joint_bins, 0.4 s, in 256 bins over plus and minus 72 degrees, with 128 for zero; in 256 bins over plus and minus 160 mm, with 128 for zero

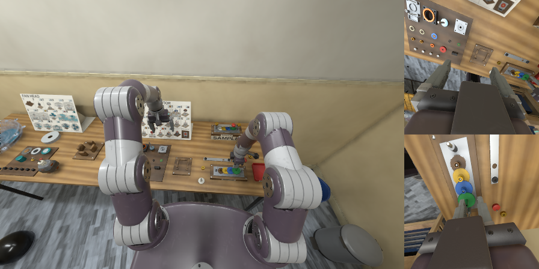R joints -4 33 36 91 1 19 -89, 435 -161 104, 1 1 -100, 100 3 1, 28. L joints 10 31 5 88 0 56 0, 502 268 306, 0 0 -100, 18 -98 0, 94. Torso joints 789. Base. Camera 20 7 861, 64 6 -77, 9 -100 0

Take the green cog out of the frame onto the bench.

131 134 126 132 128 119 124 77 128 127 129 127 128 128 128 255 128 128 128 128
